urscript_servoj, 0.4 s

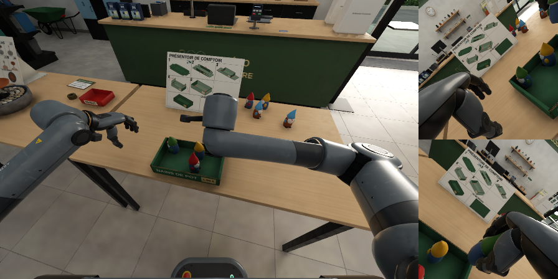R joints 56 41 -61 125 26 -104 90, 532 -32 947, 11 -3 -99, 97 -20 12, 36, tips 17 16 124, 25 68 125, 6 68 125, -14 61 121. L joints 0 64 0 127 59 -63 13, 531 310 913, 10 -4 -99, -92 37 -10, 62, tips 17 -7 124, 27 -86 125, 6 -86 124, -16 -87 121. Torso joints 591. Base. Head 0 48. Camera 129 1 1344, 67 0 -74, 0 -100 0
servoj([0.9834, 0.7191, -1.0705, 2.1801, 0.4595, -1.8177, 1.5729]) # right
rq_move(159) # right
set_thumb([0.017, 0.016, 0.124]) # right
set_index([0.025, 0.068, 0.125]) # right
set_middle([0.006, 0.068, 0.125]) # right
set_ring([-0.014, 0.061, 0.121]) # right
servoj([0.0010, 1.1202, -0.0079, 2.2170, 1.0313, -1.0994, 0.2314]) # left
rq_move(90) # left
set_thumb([0.017, -0.007, 0.124]) # left
set_index([0.027, -0.086, 0.125]) # left
set_middle([0.006, -0.086, 0.124]) # left
set_ring([-0.016, -0.087, 0.121]) # left
set_torso([0.591])
set_base([0.000, 0.000, 0.0000])
set_head([0.0015, 0.8387])

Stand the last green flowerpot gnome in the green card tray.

servoj([0.9242, 0.6445, -1.2340, 2.0518, 0.3097, -1.6925, 1.6589]) # right
rq_move(199) # right
set_thumb([0.019, 0.033, 0.121]) # right
set_index([0.024, 0.059, 0.122]) # right
set_middle([0.006, 0.063, 0.124]) # right
servoj([0.0000, 1.1200, -0.0060, 2.2164, 1.0335, -1.0985, 0.2298]) # left
set_thumb([0.017, -0.008, 0.124]) # left
set_base([0.000, 0.000, -0.0004])
